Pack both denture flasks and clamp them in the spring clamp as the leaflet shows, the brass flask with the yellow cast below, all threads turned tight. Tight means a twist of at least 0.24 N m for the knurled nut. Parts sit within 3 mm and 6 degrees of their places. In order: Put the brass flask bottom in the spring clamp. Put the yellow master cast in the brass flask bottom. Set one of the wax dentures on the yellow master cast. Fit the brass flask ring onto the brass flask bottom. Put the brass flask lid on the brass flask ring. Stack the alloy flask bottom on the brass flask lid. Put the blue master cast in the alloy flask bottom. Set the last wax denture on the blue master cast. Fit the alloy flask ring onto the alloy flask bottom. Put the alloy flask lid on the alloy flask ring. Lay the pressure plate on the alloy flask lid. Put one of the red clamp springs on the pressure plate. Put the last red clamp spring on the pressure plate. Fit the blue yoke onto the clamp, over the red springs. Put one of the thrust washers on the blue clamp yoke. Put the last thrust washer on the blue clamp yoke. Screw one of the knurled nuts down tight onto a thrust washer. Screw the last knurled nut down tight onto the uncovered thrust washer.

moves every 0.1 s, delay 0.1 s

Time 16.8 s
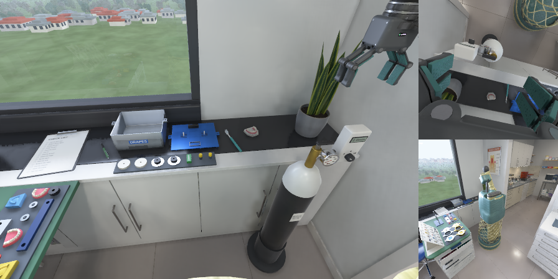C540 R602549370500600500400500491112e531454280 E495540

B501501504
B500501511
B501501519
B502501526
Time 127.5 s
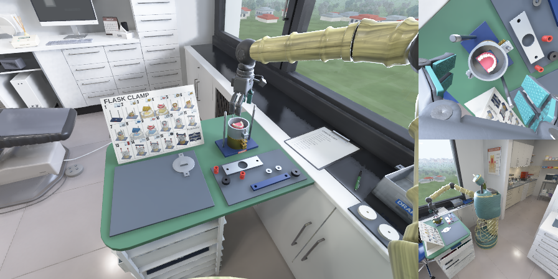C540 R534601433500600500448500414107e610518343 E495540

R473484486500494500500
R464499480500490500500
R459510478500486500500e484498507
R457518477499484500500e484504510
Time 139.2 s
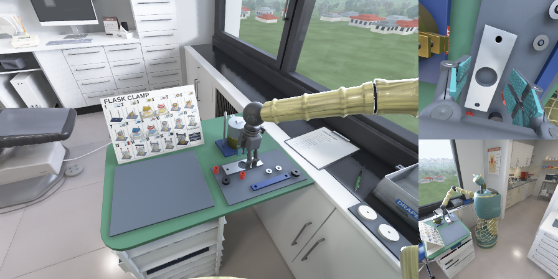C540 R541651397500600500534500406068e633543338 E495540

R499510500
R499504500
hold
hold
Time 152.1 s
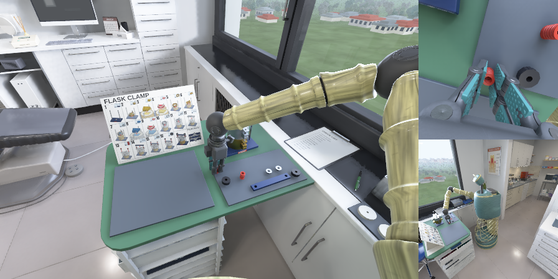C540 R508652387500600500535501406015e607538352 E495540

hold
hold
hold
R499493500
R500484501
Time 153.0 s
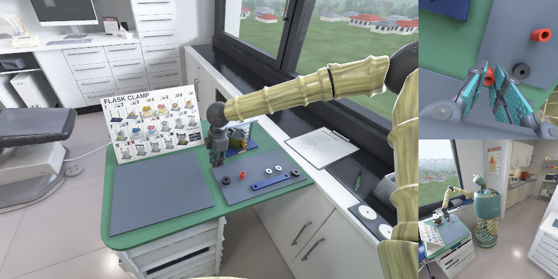C540 R508638390499600501535501406015e611531348 E495540

R506454524e504485491
R506455527e501487493
R507455530e499488495
R508457530e496489497
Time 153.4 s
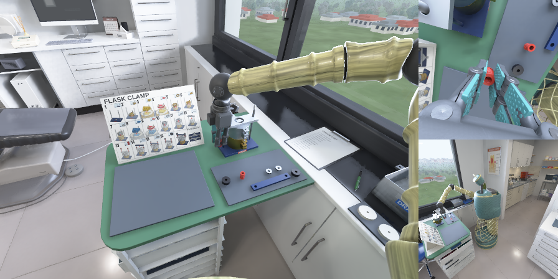C540 R511617401499600500535500406015e612524345 E495540

R508458532e495490498
R508461534e492492500
R508465534e490494502
R508471533e490496503
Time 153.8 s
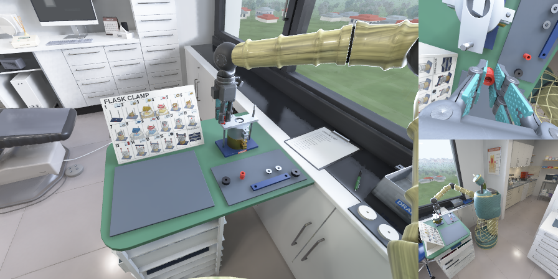C540 R515599416499600500535500406015e609521344 E495540

R507485526
R505497519
R502508509
R500512502
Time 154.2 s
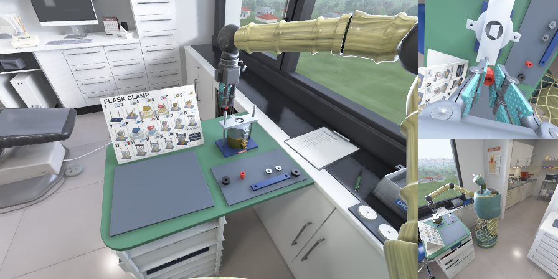C540 R518594426499600500535500406015e606521346 E495540

R500508500
R500502500500500500500
hold
hold
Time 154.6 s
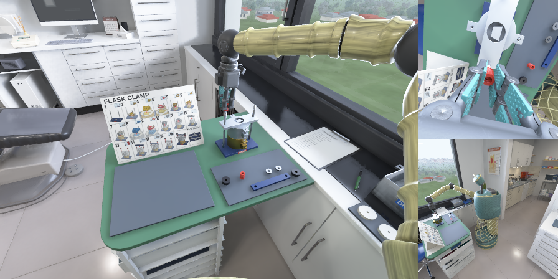C540 R518597426499600500535500406015e606522346 E495540

hold
R499500500
R499502499
R499503499
R500504500
R500504500
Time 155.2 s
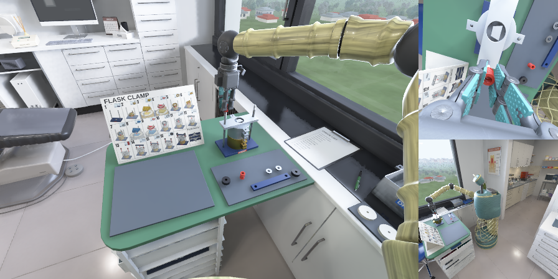C540 R518598426499600500535500406015e606522346 E495540

R500505499
R499505499
R499505500e501505502
R500505500
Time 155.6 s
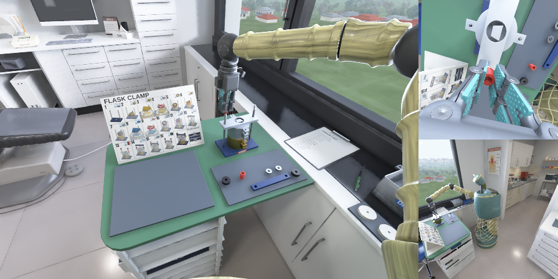C540 R518600426499600500535500406015e606524347 E495540

R500506500
R500506499
R499505499
R499505500
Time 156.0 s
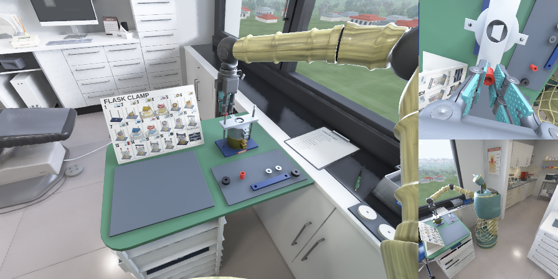C540 R518603426499600500535500406015e606525347 E495540

R499505500
R500505500
R500505499
R500505499
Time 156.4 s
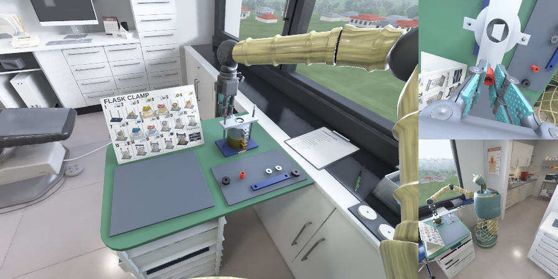C540 R518605426499600500535500406015e606526348 E495540

R499505500
R499505500
R500505500
R500505499
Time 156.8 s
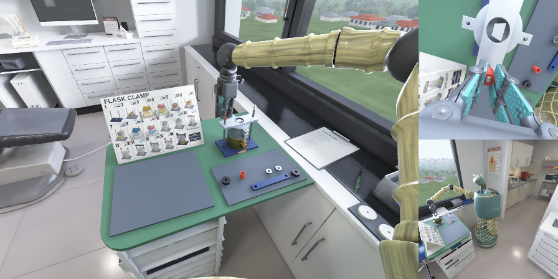C540 R518608426499600500535500406015e606526348 E495540

R500505499
R500505500e501505502
R500506500e501506502
R500506500
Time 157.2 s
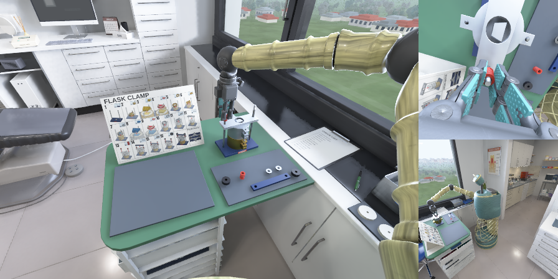C540 R518610426500600500535500406015e606528349 E495540

R499505500
R499505499
R499505499
R500504500
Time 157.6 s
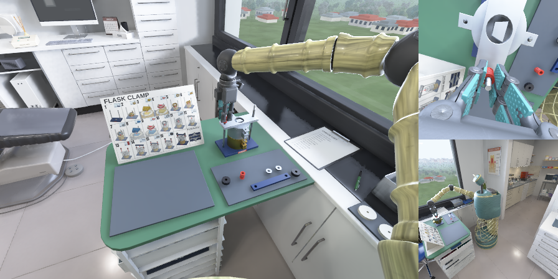C540 R518613426500600500535500406015e606529349 E495540

R500503500
R499503500
R499502499
R500501499
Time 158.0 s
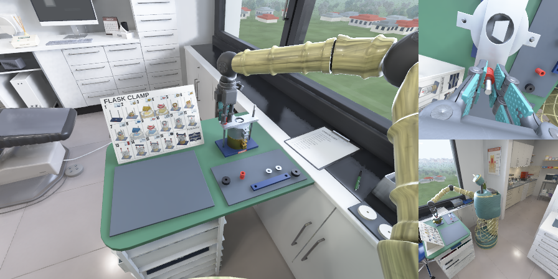C540 R518615426500600500535500406015e606529350 E495540

hold
hold
R499500500500500500527
hold
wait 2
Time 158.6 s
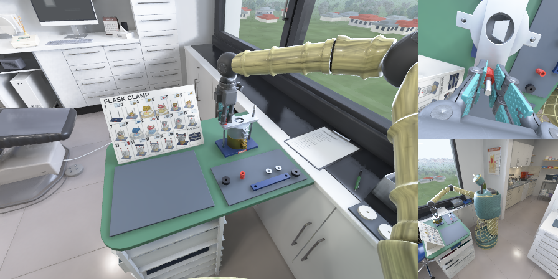C540 R518615426499600500535500406015e606529350 E495540

hold
hold
hold
hold
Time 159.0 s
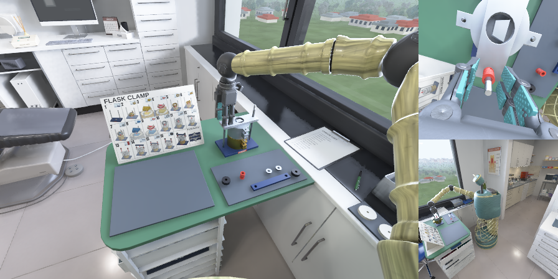C540 R518615426499600500535500406042e606529350 E495540

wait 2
R500494500500500500513
R500486500
R500473499e502491495
R501463497e503487493
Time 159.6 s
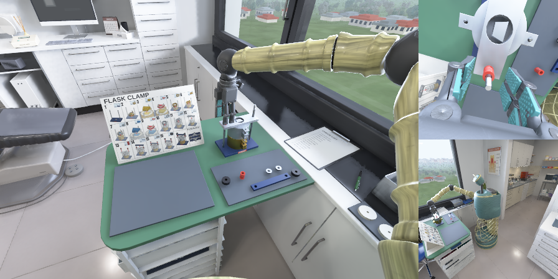C540 R518608426499600500535501406055e606527348 E495540

R503463492e506485490
R505469485e510485488
R508485476e516490487
R511500470e522496485
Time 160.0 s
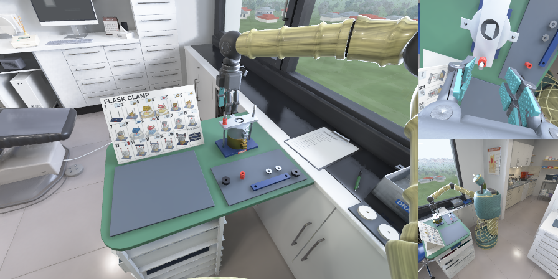C540 R520596420499600501535501406055e612521343 E495540

R514516465e525502486
R514526463e526506487
R513532464e524509489
R512535466e522512491
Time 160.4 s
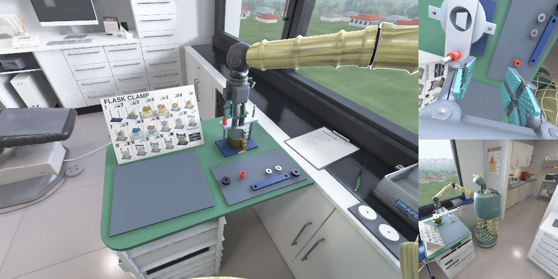C540 R526606404499600501535501406055e623523337 E495540

R512537468e520513492
R512538469e517513493
R511539470e515514495
R510539471e514515496
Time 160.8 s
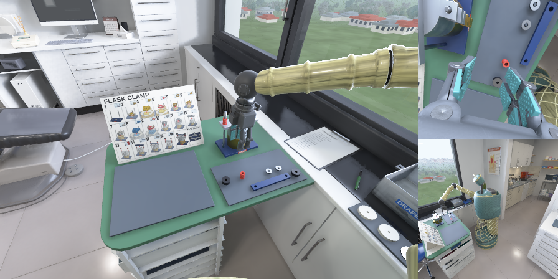C540 R531623390500600501535501406055e631529334 E495540

R509537475e512514497
R508534478e508514499
R505525485e505510500
R502514492e503506500
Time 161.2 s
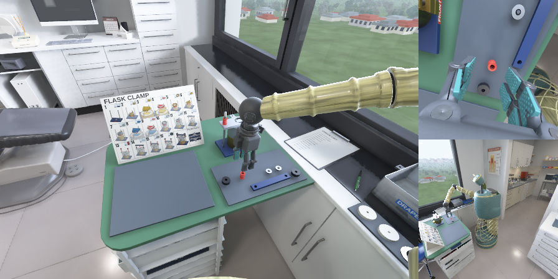C540 R535638381499600500535501406055e635534333 E495540

R500506496
R500502499
hold
hold
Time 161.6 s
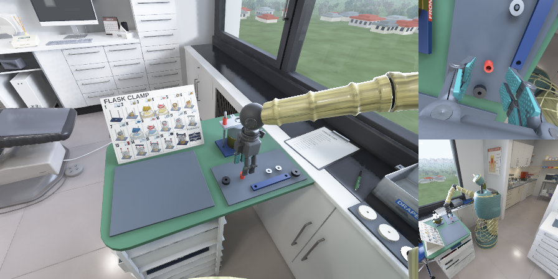C540 R535640380499600500535500406055e635535333 E495540

R500506500500500500479
R500514500
R499522500
R499526500e496512508
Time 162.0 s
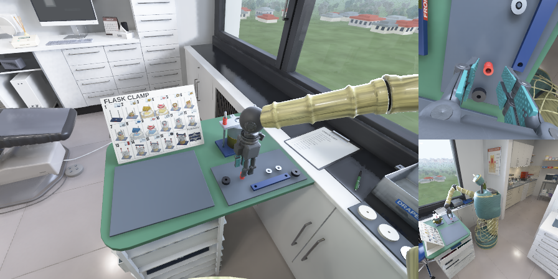C540 R535646380499600500535500406034e634537335 E495540

R500521499e498512506
R500513499e498507504
Re499503502
hold
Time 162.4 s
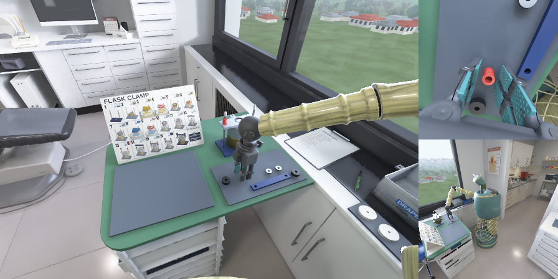C540 R535652380500600500535500406034e633541337 E495540

R500500500
R500500500
R500500500500500500476
hold
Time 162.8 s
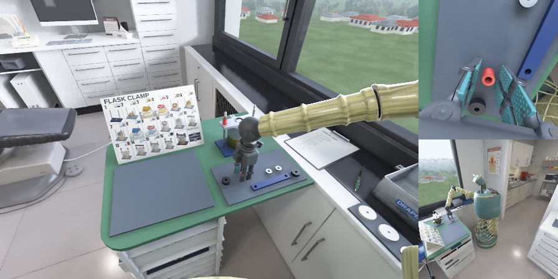C540 R535653380499600500535500406034e633541337 E495540

hold
hold
hold
hold
R499492500500500500493
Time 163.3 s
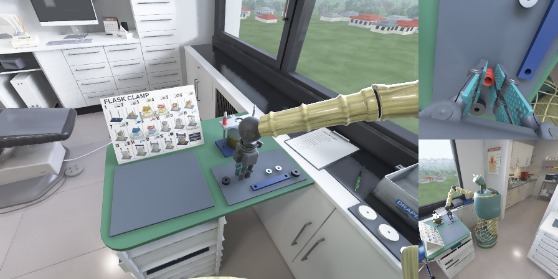C540 R535653380499600500535500406016e634541337 E495540

R500484501
R502473507
R504464516e503488492
R506460525e502489493
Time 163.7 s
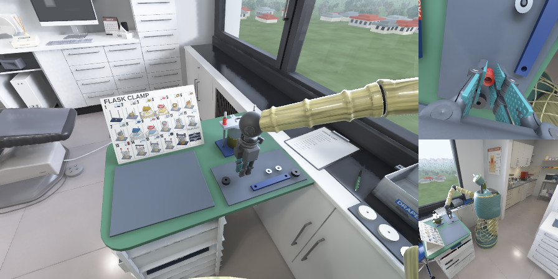C540 R536644382499600500535501406015e635536334 E495540

R509459532e500488494
R510460535500500499500e498489497
R510460537e496490499
R509462539e493490501
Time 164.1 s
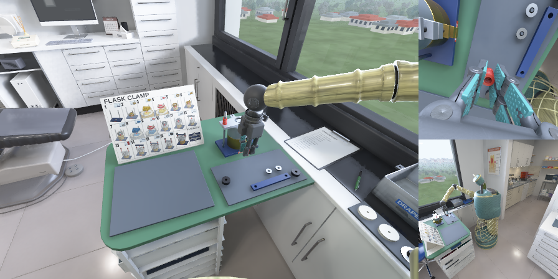C540 R540625396499600500535500406015e634531332 E495540

R510464539e491491503
R511463540e490491504
R511464540e488491506
R510466541e485492508
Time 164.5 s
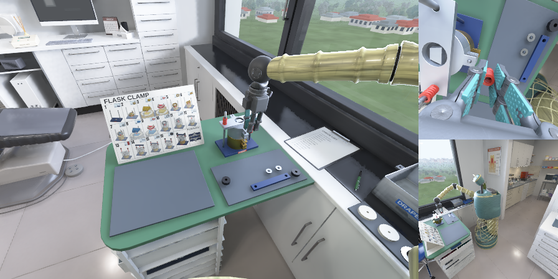C540 R545609414499600499535500406015e630527334 E495540

R510468542e483494510
R511471542e482496511
R511476540e481497512
R509486533e483500512
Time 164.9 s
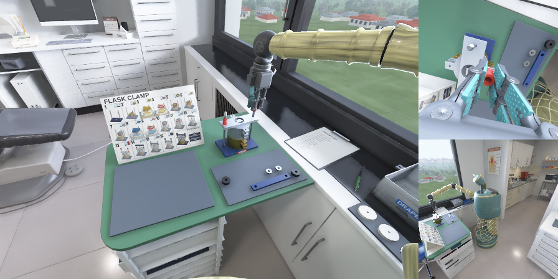C540 R550595432499600499535500407015e622526339 E495540

R506498524e488504510
R503508512
R500512503
R499508499
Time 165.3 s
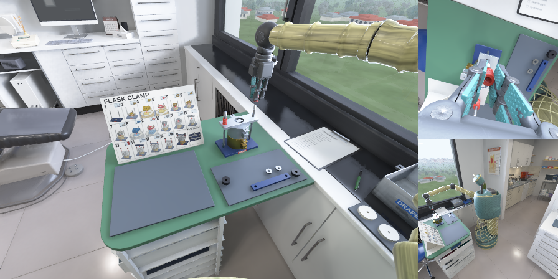C540 R553595441500600500535500406015e619527342 E495540

hold
hold
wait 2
R500501499
R500503499
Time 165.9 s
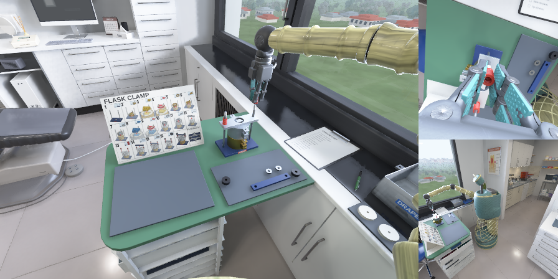C540 R552597441500600500535500406015e619528342 E495540

R499504499
R499504499
R500504499
R500504500
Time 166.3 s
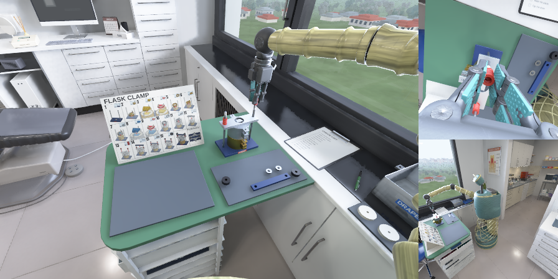C540 R552598441500600500535500406015e619528342 E495540

R499505500
R499506500
R500505500
R500505500
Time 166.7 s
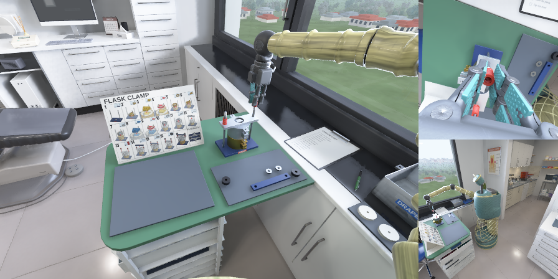C540 R552601441500600500535500406015e619529342 E495540

R499505499
R499505499
R500504500
R500505500
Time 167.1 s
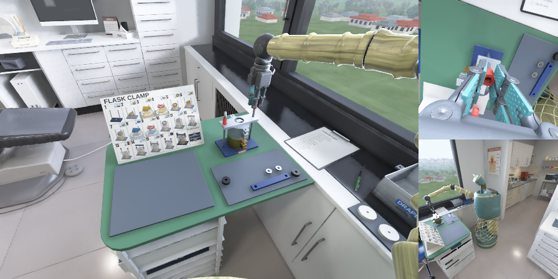C540 R552603441500600500535500406015e619530342 E495540

R500505500
R499505500e502505501
R499505499
R500505499
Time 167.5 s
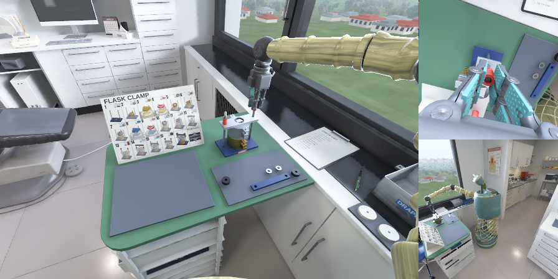C540 R552606441500600500535500406015e620531343 E495540

R500505500
R499505500
R499505500
R500505499
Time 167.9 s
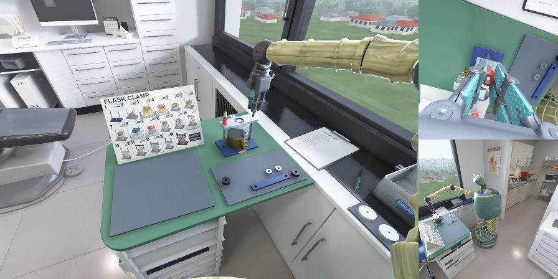C540 R552609441500600500535500406015e620532343 E495540

R500505499
R500505500
R499505500
R499505500
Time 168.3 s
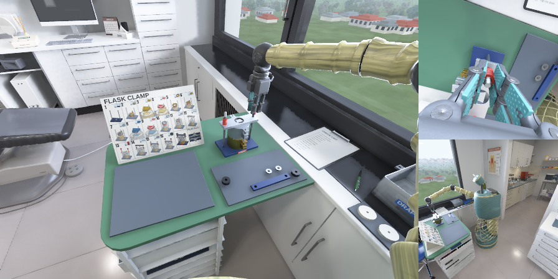C540 R553611441500600500535500406015e620533344 E495540

R499505499
R499504499
R500504500
R500503500
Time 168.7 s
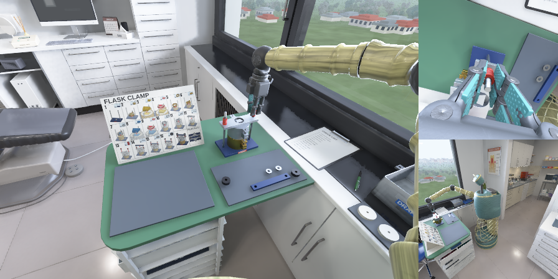C540 R552613441500600500535500406015e620534344 E495540

R499503500
R499503500
hold
hold
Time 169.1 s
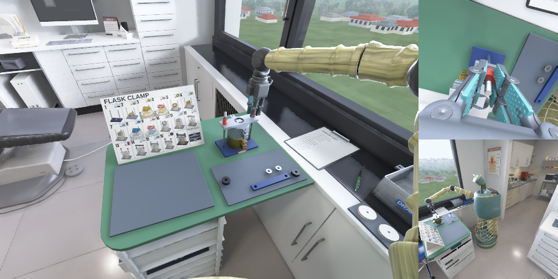C540 R552615441500600500535500406015e620534344 E495540

hold
R500500499500500500527
hold
hold
hold
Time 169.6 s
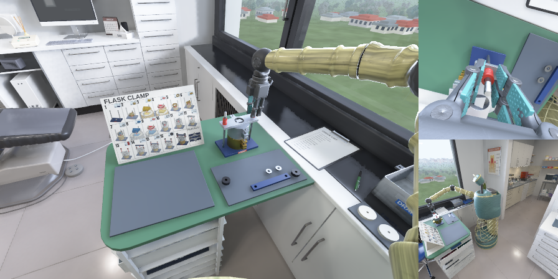C540 R553615441500600500535500406042e620534344 E495540

hold
hold
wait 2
R499492500500500500512e501500499
R499483500e500497499
